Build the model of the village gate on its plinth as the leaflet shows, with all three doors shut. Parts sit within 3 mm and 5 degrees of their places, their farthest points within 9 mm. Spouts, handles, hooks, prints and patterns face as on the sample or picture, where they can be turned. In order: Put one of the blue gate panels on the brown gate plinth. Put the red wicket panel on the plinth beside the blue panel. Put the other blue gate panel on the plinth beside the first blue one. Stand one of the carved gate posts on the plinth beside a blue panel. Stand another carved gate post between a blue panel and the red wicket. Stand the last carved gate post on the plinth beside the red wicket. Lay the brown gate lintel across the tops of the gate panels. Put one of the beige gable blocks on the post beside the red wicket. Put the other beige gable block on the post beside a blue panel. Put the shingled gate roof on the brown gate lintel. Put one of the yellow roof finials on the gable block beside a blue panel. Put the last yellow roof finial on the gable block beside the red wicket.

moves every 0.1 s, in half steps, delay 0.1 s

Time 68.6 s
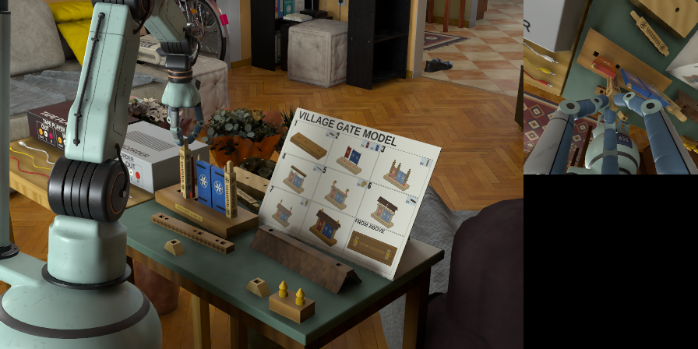C523 R450656682499600501567501426010t500488646i513506646m488505646e435555604

hold
hold
hold
hold
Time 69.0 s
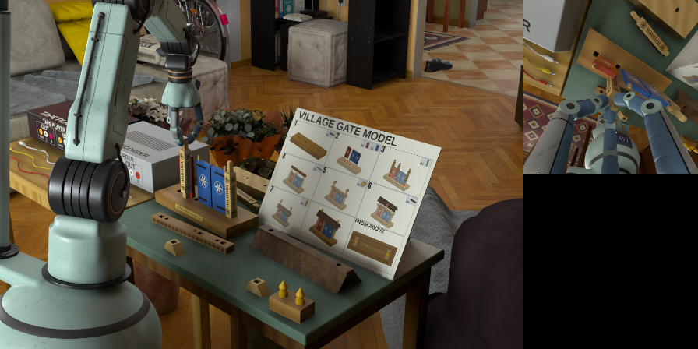C523 R450656682499600501567501426010t500488646i513506646m488505646e435555604

hold
hold
hold
hold
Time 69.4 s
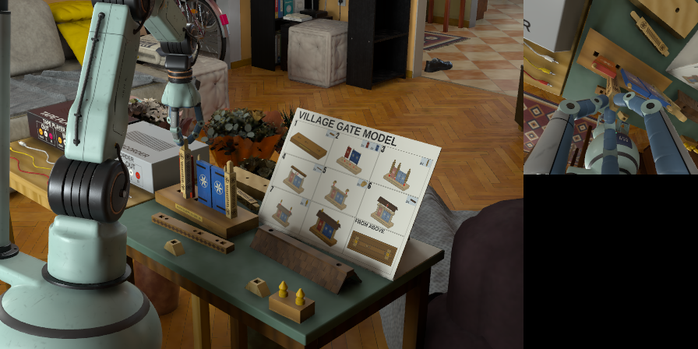C523 R450656682499600501567501426010t500488646i513506646m488505646e435555604

hold
hold
hold
hold
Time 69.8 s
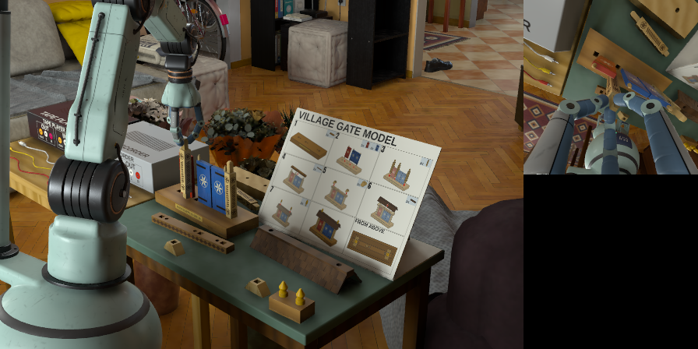C523 R450656682499600501567501426010t500488646i513506646m488505646e435555604

hold
hold
hold
hold
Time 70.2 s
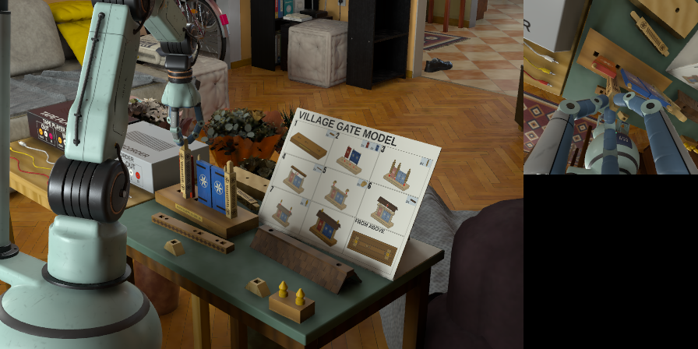C523 R450656682499600501567501426010t500488646i513506646m488505646e435555604

hold
hold
hold
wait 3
R503502501499496498500
